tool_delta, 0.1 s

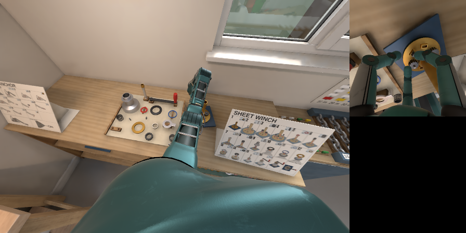R 145 611 539, 17 98 -10, 54 -18 -82, 32, tips 0 -24 152, 21 12 152, -21 12 152. Base. Camera 704, 0 83 56, 100 0 0

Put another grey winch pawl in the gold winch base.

R500499498500501499499t500501500i500499500m500500500
